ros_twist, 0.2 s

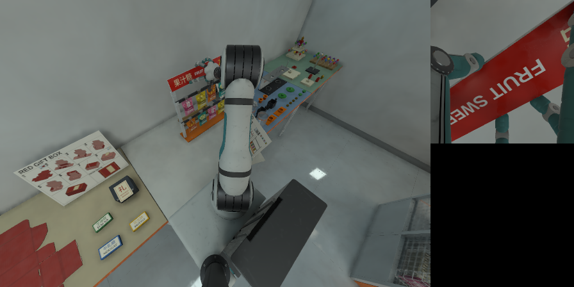R 702 -406 487, 96 -1 -28, 28 1 96, 72, tips 0 -45 147, 104 -34 137, 26 35 146, -26 35 146, -104 -35 137. Base. Camera -5 135 959, 42 -39 -82, -68 -73 0

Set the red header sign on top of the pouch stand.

twist: {linear: {x: -0.001, y: 0.014, z: -0.009}, angular: {x: 0.00, y: 0.00, z: 0.00}}
gripper: {position: 0.056}
thumb: {thumb_x: 0.000, thumb_y: 0.000, thumb_z: 0.000}
index: {index_x: 0.000, index_y: 0.000, index_z: 0.000}
middle: {middle_x: 0.000, middle_y: 0.000, middle_z: 0.000}
ring: {ring_x: 0.000, ring_y: 0.000, ring_z: 0.000}
little: {little_x: 0.000, little_y: 0.000, little_z: 0.000}
cmd_vel: {linear: {x: 0.000, y: 0.000}, angular: {z: 0.00}}
